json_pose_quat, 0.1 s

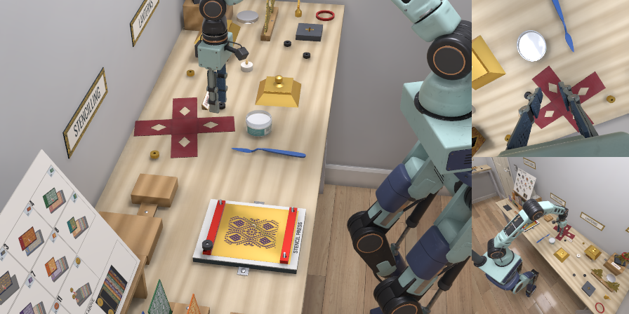R 549 -243 86, 0 0 -100, 49 87 0, 42. Base. Camera 739 1319 1157, -11 -77 -63, -99 17 -3
{"arm": {"position": [0.549, -0.243, 0.086], "rotation": [0.002, 0.256, 0.967, 0.002], "gripper": 0.042}, "base": [0.000, 0.000, 0.000]}

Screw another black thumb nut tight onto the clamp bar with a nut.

{"arm": {"position": [0.536, -0.301, 0.080], "rotation": [0.001, 0.145, 0.989, -0.002]}}
